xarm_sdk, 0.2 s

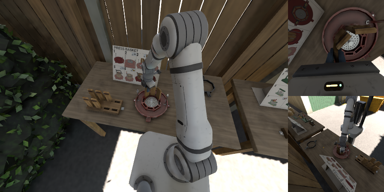R 486 252 119, 0 0 -100, -68 -73 -1, 13. Base. Camera -7 166 784, 54 12 -83, 22 -98 0
arm.set_servo_cartesian([486.4, 251.9, 118.6, -179.6, 0.0, -42.9])
arm.set_gripper_position(97)
base.move(0.0, 0.0, 0.0)

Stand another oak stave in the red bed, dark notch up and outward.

arm.set_servo_cartesian([486.5, 251.9, 113.4, -179.6, 0.0, -42.9])
arm.set_gripper_position(0)
